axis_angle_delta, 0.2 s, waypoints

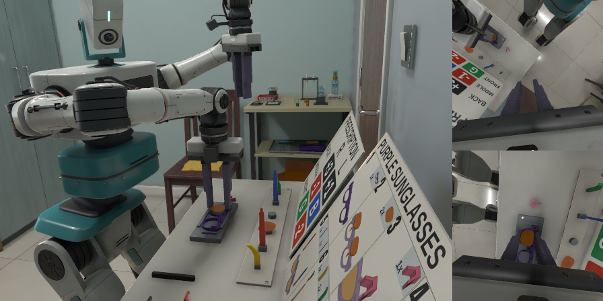R 403 -47 35, 0 0 -100, 99 15 0, 34. L 388 191 271, 0 0 -100, -82 57 0, 29. Base. Camera 784 -831 438, -39 87 -29, 92 39 -6

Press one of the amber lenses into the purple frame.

right position: 0.0 -0.1 -0.4; gripper: 4.9
base: 0.0 0.0 0.0
